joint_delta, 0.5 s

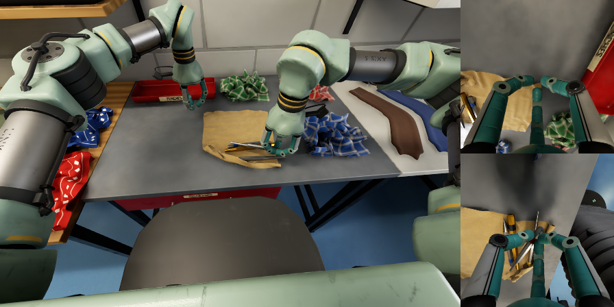R joints 100 41 -90 123 -116 113 69, 401 -164 832, -1 0 -100, -92 39 0, 6, tips 0 -15 146, 5 7 143, -6 7 143. L joints 99 10 -94 54 -119 114 48, 626 80 840, 0 0 -100, 75 66 0, 15, tips 0 16 146, 14 -7 147, -13 -8 147. Torso joints 178. Base. Head -5 51. Camera 101 -7 1207, 62 -5 -78, -8 -100 0

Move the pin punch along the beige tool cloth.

R510428462330503475313494t500513494i490490492m510491493 L500501500502500500501501t500500501i500500500m499500500 B500500500
